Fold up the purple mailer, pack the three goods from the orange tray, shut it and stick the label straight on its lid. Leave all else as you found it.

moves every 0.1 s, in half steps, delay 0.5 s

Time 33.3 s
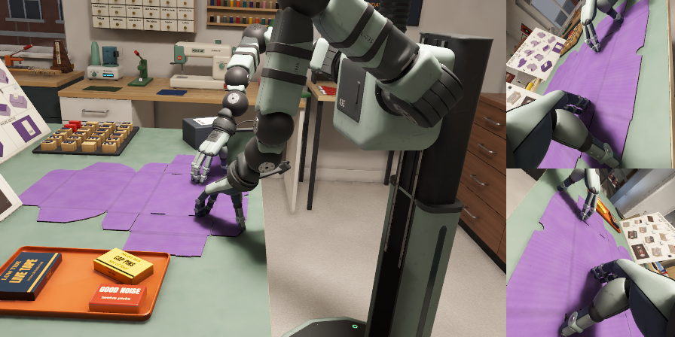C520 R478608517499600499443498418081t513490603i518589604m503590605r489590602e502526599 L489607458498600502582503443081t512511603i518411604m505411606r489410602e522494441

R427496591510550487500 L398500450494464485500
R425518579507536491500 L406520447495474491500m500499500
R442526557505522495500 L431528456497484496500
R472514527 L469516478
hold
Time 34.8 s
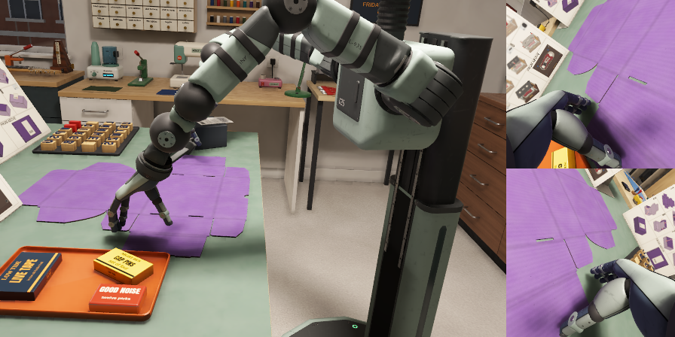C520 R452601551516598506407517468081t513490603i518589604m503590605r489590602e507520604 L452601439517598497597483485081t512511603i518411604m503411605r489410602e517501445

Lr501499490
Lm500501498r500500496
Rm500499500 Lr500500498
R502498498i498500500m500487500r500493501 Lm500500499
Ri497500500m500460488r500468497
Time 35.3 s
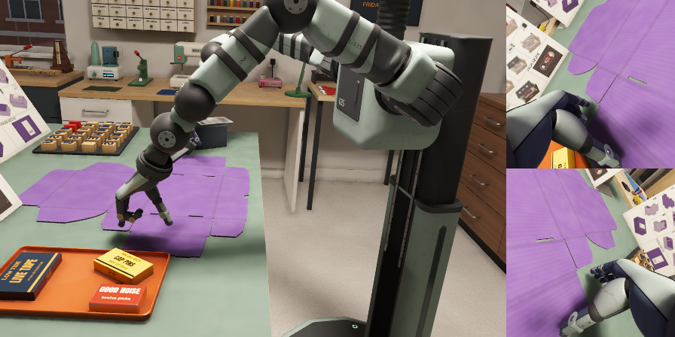C520 R452601551516599506407517468081t513490603i518589604m503590605r489590602e507520604 L452601439517598497597483485061t513511603i513411604m505463566r491467562e517501445

Ri496500500m501453471r501447476
Ri497500500m502462460r502453458
Ri498500500m502483468r502474460
Rm501495483
Rr501499492
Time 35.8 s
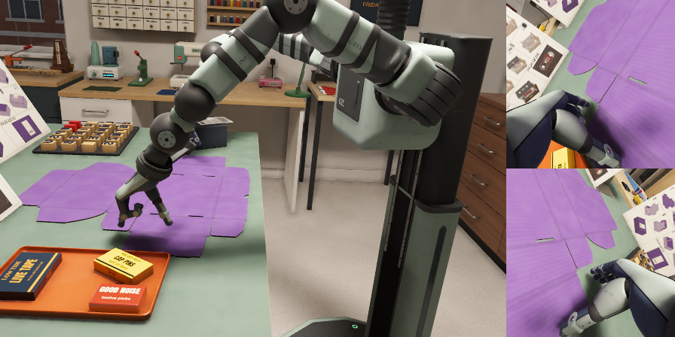C520 R452601551516599506407517468080t513490603i516589604m503575605r489580603e507520604 L452601439517598497597483485061t513511603i513411604m505463562r492466555e517501445

Rr500500495
R504502499 L502502498
R504510497m500500499 L502510498
R505518495 L502516500
R505522493 L504518501
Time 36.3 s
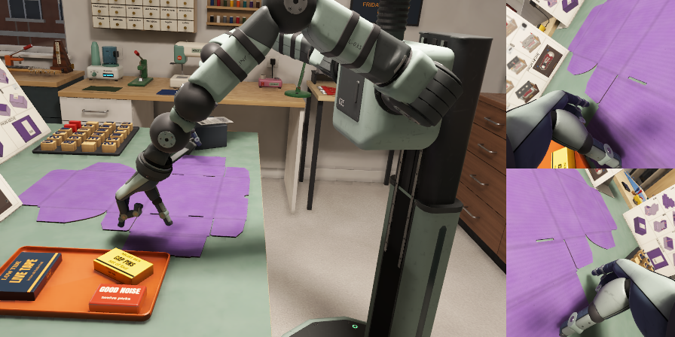C520 R452601551516599506407517468061t513489603i513589604m505537563r492533559e507520604 L452601439517598497597483485061t513511603i513411604m505463562r492466555e517501445

R505520495 L504516501
R507520495 L504516501
R506514497 L502512500
R504506497 L504508499
hold
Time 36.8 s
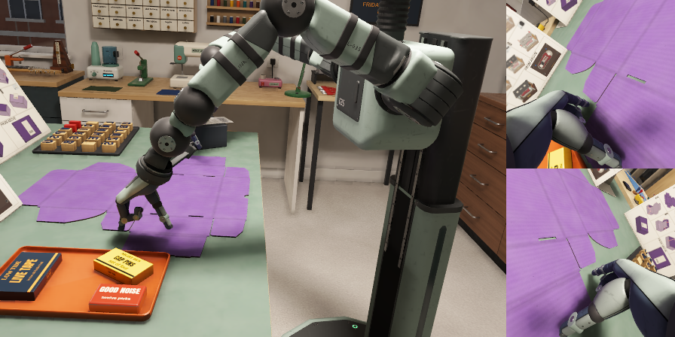C520 R453605550516598506407517468061t513489603i513589604m505537562r492534556e506521603 L452604439517598497597483485061t513511603i513411604m505463562r492466555e516503445

hold
hold
R500504498
R500506498
R502506500
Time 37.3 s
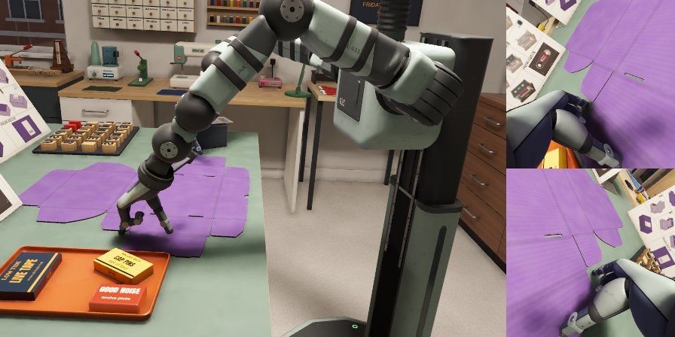C520 R453608550516599506407517468061t513489603i513589604m505537562r492534556e506522603 L452605439516599497598484485061t513511603i513411604m505463562r492466555e515504445

hold
R502504500
hold
R502504498 L506506501
R509502495 L518504502
R517502492i500501500 L531500506
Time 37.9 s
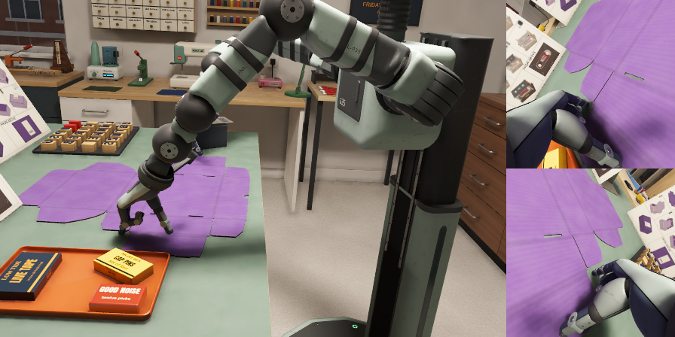C520 R453608550515599505407516468061t513489603i513589604m505537562r492534556e506523603 L452605439516599497598484485061t513511603i513411604m505463562r492466555e515504445

R525502495 L541498510
R528500500 L543498510
R528500504 L543500508500498498500i501503501
R528500504500498498500i501498501 L542500504
R524502501500494498500 L540500501500496498500i500503501
R521502497500492498500e503510506 L540500499500494498500i500503501
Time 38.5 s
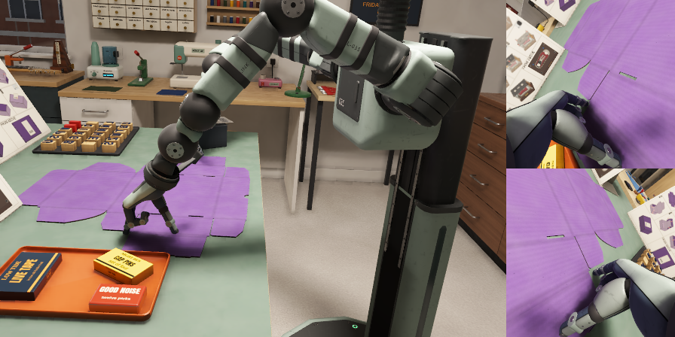C520 R455609549515599505407516468062t513489603i512590603m505537562r492534556e506522603 L456605440516599497597484485062t513511603i513409603m505463562r492466555e517501446

R514502488500490498500 L543500498
R507502481500490498500 L541500495500496500500i500504501
R501502474502492498500i502497501 L539500493500494500500
R502502472502494498500 L540500491500494498500
R502502472500496498500 L538500487500494498500i501501501
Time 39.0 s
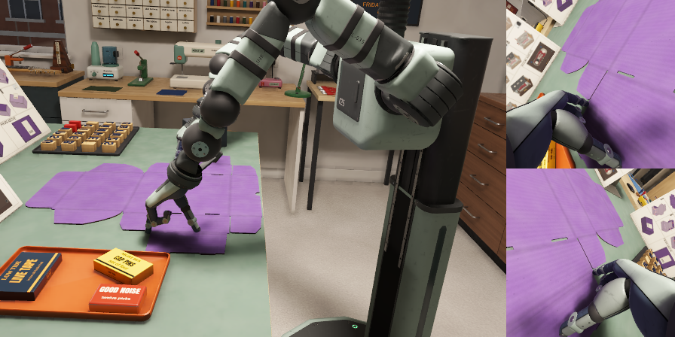C520 R461608549516599506408517465062t513489603i512590603m505537562r492534556e508523606 L467605442517599498598483488062t512511603i513410603m505463562r492466555e519496448

R504502472 L534500484
R504504472i504500501 L525500477500498500500
R504504472i505501501 L516500468502498500500i502501500
R504504472 L511500461
R505502474 L505500462i501499499
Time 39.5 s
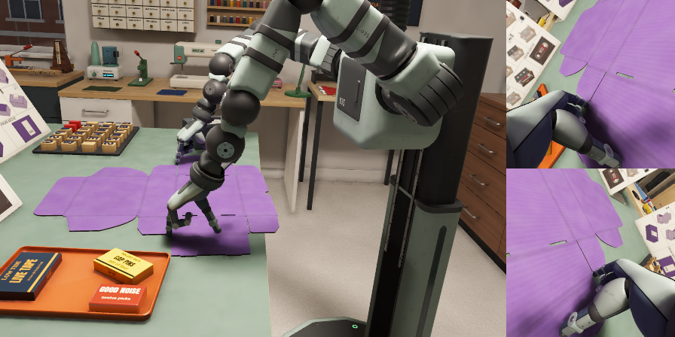C520 R461608544515599507410517460060t513489603i511588604m505537562r492534556e506522603 L477605440517598498598483493061t512511603i512412604m505463562r492466555e522492448

R504502482500498498500i503500500 L503500474
Ri503501500 Li500495498
L502500498i500494498
Ri502503499
Li499494497
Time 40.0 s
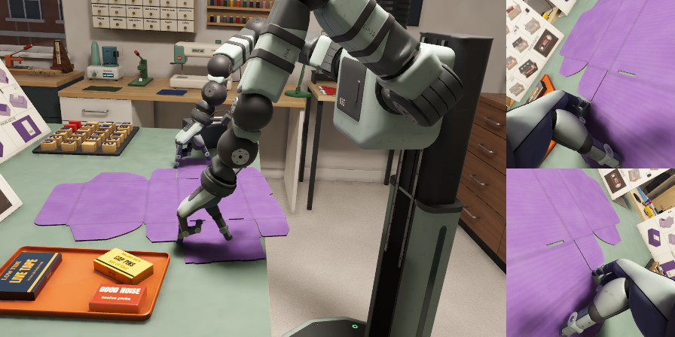C520 R461608538515599507410517460060t513489603i513588604m505537562r492534556e502522598 L481605432517599499598483494059t513511603i514416605m505463562r492466555e523492441

hold
R485486490499494504500t500503501i499497501 L482484500499504504500t500497501i499504501
R452456479496486512500t500507501i499494500 L448454499498512514500t500493501i499508501
R418444467491474523500t500509500i498491496 L413444500501522524500t500491499i499510496
R399460458486464532500t500510494i499490491 L393464502501532536500t500489495i500509491
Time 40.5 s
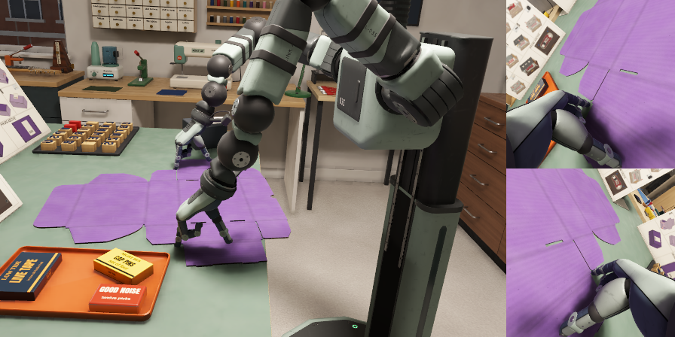C520 R461608537515599507410517460060t513489603i514588604m505537562r492534556e502522598 L481605431517599499598483494061t513511603i514411604m505463562r492466555e523492441

R389480453483458538500t500511489i500490487e484534486 L384486505500538542500t500489490i500507489
R385490452483456540500t500511487i500491489e477548477 L380494506500540546500t500489488i500506488
R389498455485460538500t500510491i500496494 L385500503500536542500t500490491i500507493
R398508462486470532500t500504495i500496498 L397512498499528534500t500496495i500504496
R413524470489480523500t500503498i500497500 L414528493501520522500t500497498i500504499
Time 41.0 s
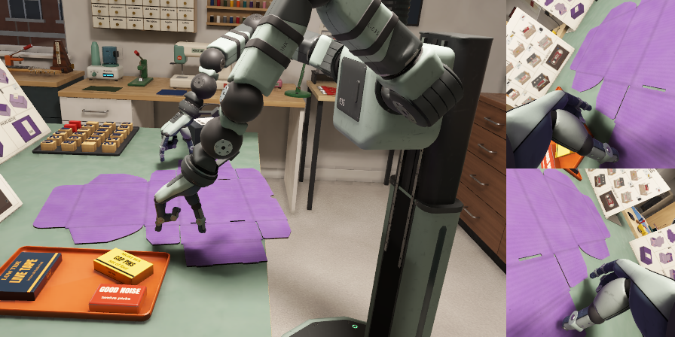C520 R446600531500600502417501444045t513499604i513577602m505537562r492533556e501520596 L464597431501600498598499479045t513501603i512425603m505463562r492466555e524492438

R428542480494490511500t500502499i500499500 L431544489t500498499i500501500
R451540487t500505499i500497499m500500499r500500499 L455542490t500495499i500503499m500500499r500500499
R478520495t500501500i500499500m500499500 L480522495t500498500i500501500m501500500r500500501
R498502500t500501500i500497500 Lm500500501r500500501
Rt500499500i500500501m500500501 Lm500500501r500500501
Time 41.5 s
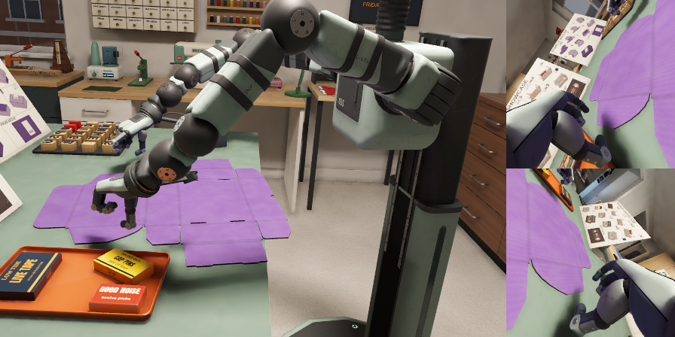C520 R417602520473595486442472424028t513511591i513567591m505537562r492533556e494532586 L434598432470595502584528452028t513489591i513433592m505463562r492466555e516513428

L504496503500500502500
Ri500501500
hold
hold
hold
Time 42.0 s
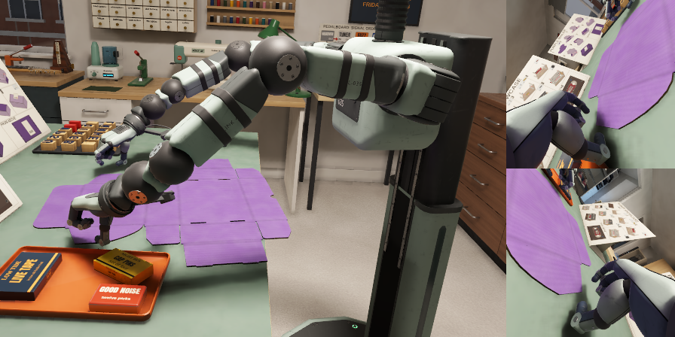C520 R410607519472595485443471423024t513514590i513564591m505536562r492534555e492537579 L428604431468595503583529452025t513486591i513435592m505463563r492466556e514523427

R506496503 L506496503
R506496503
L504498503
hold
hold
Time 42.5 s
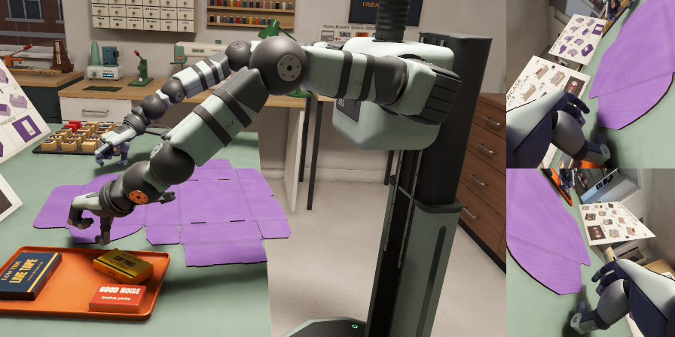C520 R410607519472595485443471423025t513513590i513565591m505537563r492533555e492538578 L427604431468595503583529452025t513486591i513435592m505463563r492466556e514523427

R504512497 L503512504
R505526493 L503526506
R505528493 L503528506
R503520494 L502520502
hold
R504508501t501500500 L504510501t501501500
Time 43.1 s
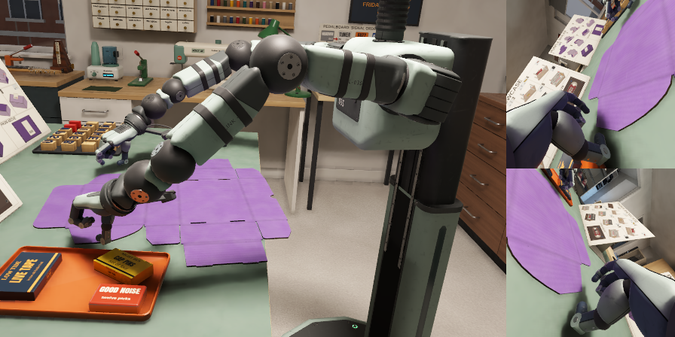C520 R410607519472595485443471423025t513513590i513565591m505537563r492533555e492538579 L428604431468595503583529452025t513486591i513435592m505463563r492466556e513523427

hold
Rt502499501 Lt502502501
R502506498 L501508504
R504504486 L500506516t502503501
R507502475 L499500526
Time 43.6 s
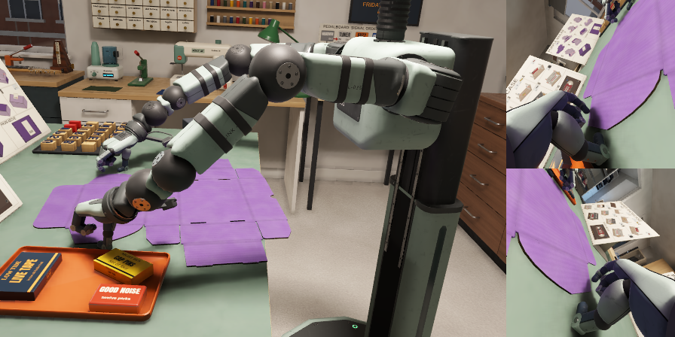C520 R411611518471595485443471423025t512514590i513565591m505537563r492533555e491540577 L428608432468595503582529452024t512485590i513435592m505463563r492466556e513526427

R507494477t502499501 L497494522t503502501
R506486489 L500488512
R508480489t503500500 L500480512t504500500
R508474487 L500474514t504499500
R510470483t505502499 L501470520t505498499
R509466475 L499466526t506497499
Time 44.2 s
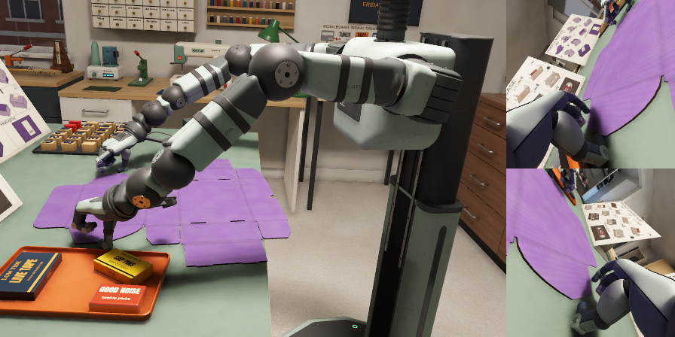C520 R411611515472595486443471423026t512513590i513565591m505537563r492533555e491540575 L427608435468595502583529452026t512488591i513435592m505463563r492466556e512525429

R510464467t507503498 L496464532t507496498
R513466463498498500500t508504498e497488490 L495466536t508495498
R512480471t506504498e497498490 L496480530t507495498
Rt499501500 L499490506t499499500
Rt497499501 Lt496500500
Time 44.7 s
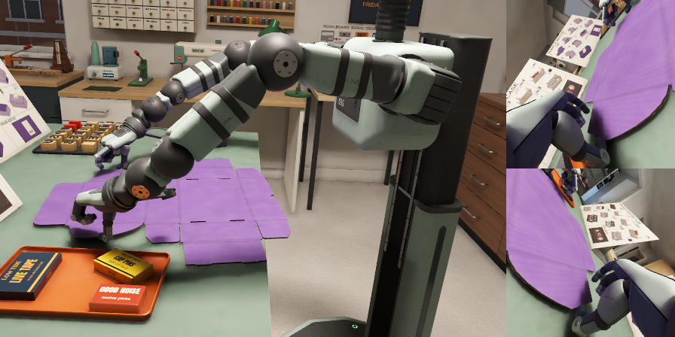C520 R411606514472595486443471423028t510511592i513565591m505537563r492533555e491536576 L427603436468595502583529452029t510490592i513435592m505463563r492466556e513520431

R502496500t497499501
Lt498501500
hold
R499504520 L504508486
R495514554500502500500 L507524463500502500500
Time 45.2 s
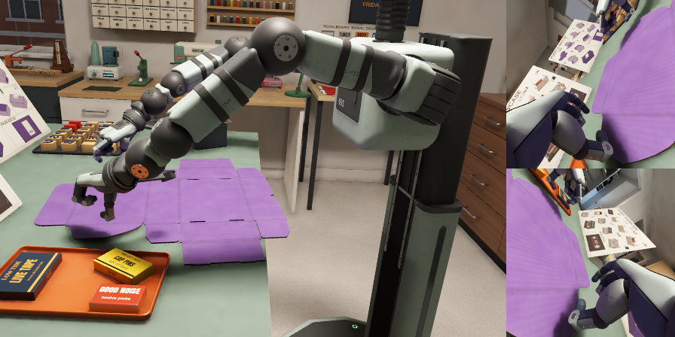C520 R412601509472595485443471423024t516514590i513565591m505537563r492533555e491534575 L426598442468595503583529452024t516486590i513435592m505463563r492466556e513516433

R493526568500504500500 L508536457500504500500
R496538548 L506540473
R500540518 L503534494
R503534496 L501524510
R506520483 L499512520
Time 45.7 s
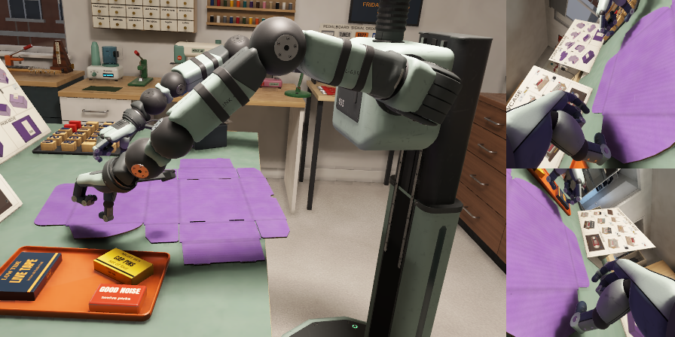C520 R412602511472595485443471423025t514513591i513565591m505537563r492533555e491534578 L426599440468595503583529452025t514487590i513435592m505463563r492466556e513519431

R508506473 L498504528
R509494475 L501494524
R509484481 L501484520
R507474481 L500476518t504499500
R507468479t506501499 L497468522t506498500
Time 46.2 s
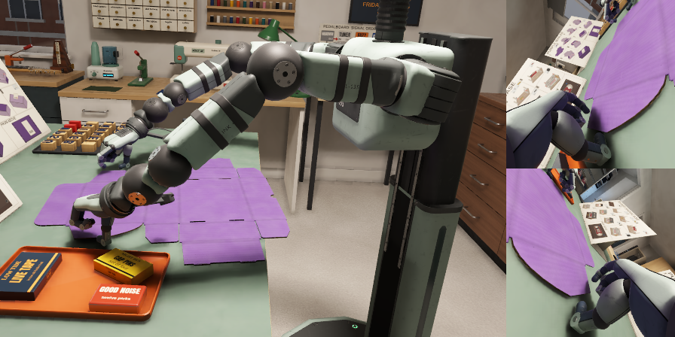C520 R411611519472595485442471424025t514513591i513565591m505537563r492533555e491539578 L426607436468595503582529450025t513487590i513435592m505463563r492466556e512526430

R509466475t507502499 L497466526t507498500
R510468469t508502499e495494491 L496468532t508497500
R511472465e498494488 L495474534
R513480463t509503499 L495478538t510496500
R510490467t510502499 L495488534t510496499
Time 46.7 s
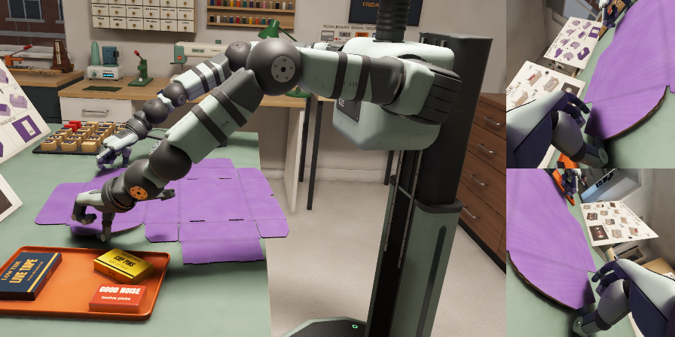C520 R411608516471595486442471424027t509512591i513565591m505537563r492533555e491537577 L426604439468595503582529450027t509488591i513435592m505463563r492466556e512522432

Rt511501499 Lt511496499
R501498494 L501502508t507496499
hold
Rt501500500 Lt503498500
hold
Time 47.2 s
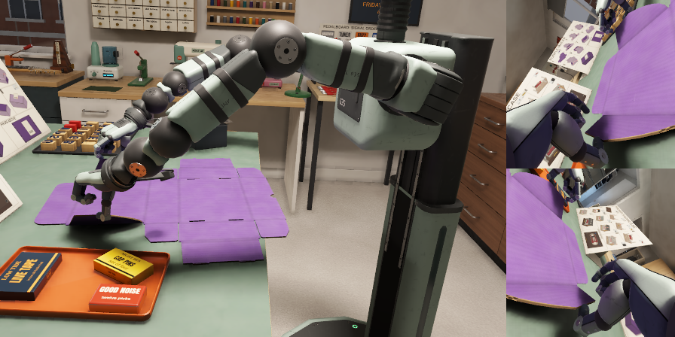C520 R413600510471595485442471424025t512514590i513565591m505537563r492533555e491533576 L425596444468595503582529450027t510488591i513435592m505463563r492466556e512517435

Rt499500501 Lt500499500
Rt498500500
R503498496t498500500 L502498498t499499500
R502498486t498500500 L503498490t498500500
R501498478 L503498480500498500500t498500500
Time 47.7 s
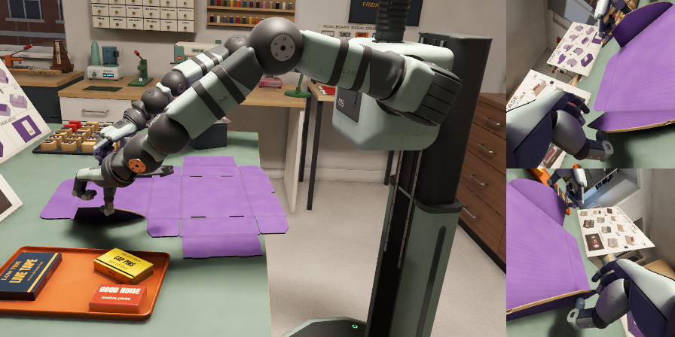C520 R413600509472595485442471424025t519514590i513565591m505537563r492533555e491533576 L424597446468595503582529450024t518486590i513435592m505463563r492466556e512517436

R500498474500498500500t499500500 L501498476t498500500
R499498476 L501498474500498500500t498500500
R499498476t499500500 L501498476
R501498480 L502498482t499500500
R502498488 L503498490
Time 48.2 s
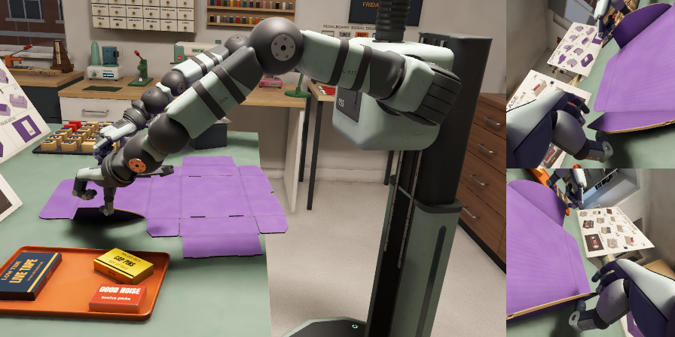C520 R413600507472595485442471424025t515513590i513565591m505537563r492533555e490533574 L424597445468595503582529450024t516486590i513435592m505463563r492466556e513517435

hold
Rt501501500
hold
R503498504 L504500501
R503498521 L504510497t501500500
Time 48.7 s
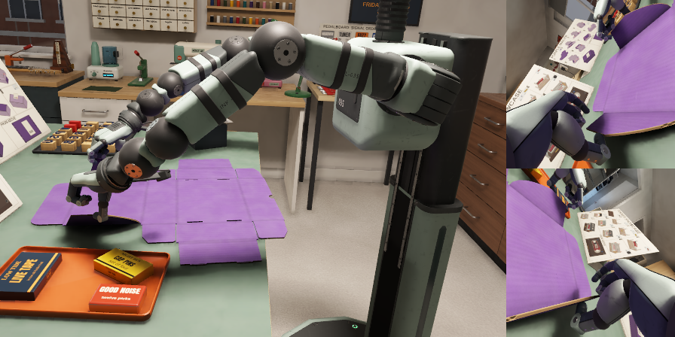C520 R412600501472595485443471423025t513513591i513565591m505537563r492533555e489534569 L424597439468595503582529451025t513486591i513435592m505463563r492466556e513518432

R503500535500502500500 L507522493500502500500
R498506544 L508528487
R496510548 L509528479
R493506554 L508518473
R493500550 L509508475
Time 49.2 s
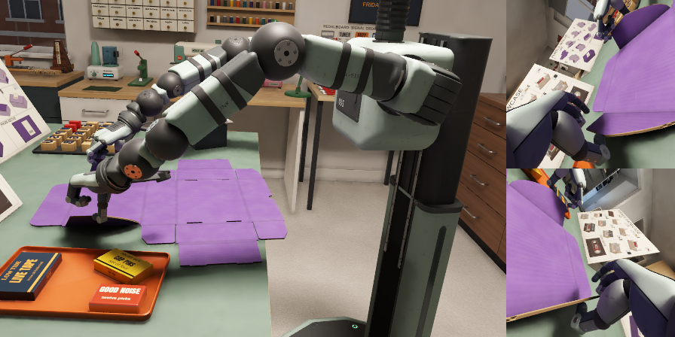C520 R412600501472595485443471423025t513513591i513565591m505537563r492533555e490534571 L424597439468595503582529451025t512486591i513435592m505463563r492466556e513519432

R496498530t500499500 L508500487
L504498497
hold
hold
hold
